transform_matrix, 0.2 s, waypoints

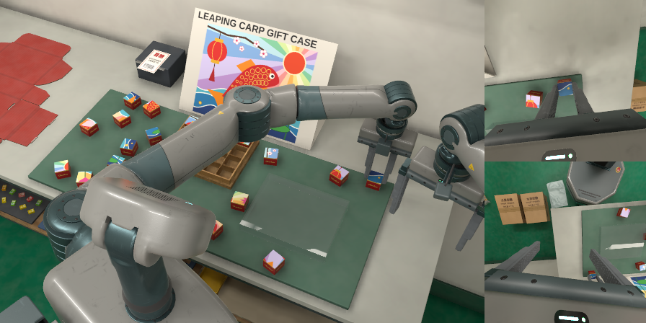R 579 -162 1051, -1 0 -100, -12 99 0, 128. L 773 57 848, 0 1 -100, 36 -93 -1, 35. Base. Camera -91 -339 1921, 46 47 -75, 71 -70 -1
right matrix: -0.993 -0.122 -0.005 0.579 -0.122 0.993 0.000 -0.162 0.005 0.001 -1.000 1.051; gripper: 0.128
left matrix: 0.933 0.360 -0.002 0.773 0.360 -0.933 0.005 0.057 0.000 -0.005 -1.000 0.848; gripper: 0.035
base: 0.000 0.000 0.000

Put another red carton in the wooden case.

right matrix: -0.993 -0.122 -0.005 0.579 -0.122 0.993 -0.001 -0.161 0.005 -0.001 -1.000 1.051
left matrix: 0.933 0.360 0.001 0.768 0.360 -0.933 0.003 0.064 0.002 -0.002 -1.000 0.864; gripper: 0.031
